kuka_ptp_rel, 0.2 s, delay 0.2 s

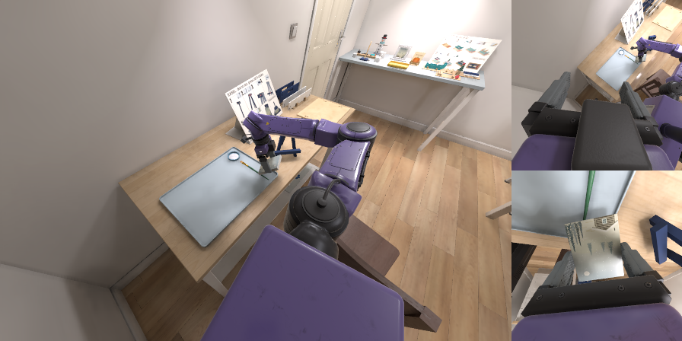R joints 90 101 80 104 40 124 -55, 304 -569 93, -33 -9 -94, 25 -97 0, 84. L joints 165 -11 -25 15 122 -139 14, 399 41 789, 44 -61 -65, -89 -39 -23, 94. Torso joints 736. Base. Head -60 48. Camera 90 -68 650, 33 -57 -75, -86 -50 0

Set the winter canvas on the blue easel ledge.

R: PTP_REL {A1 -2.23, A2 2.03, A3 1.22, A4 3.15, A5 -5.95, A6 -2.02, A7 -10.34}
R: GRIP(74.1)
L: PTP_REL {A1 0.04, A2 -0.01, A3 -0.02, A4 0.10, A5 0.00, A6 0.01, A7 -0.06}
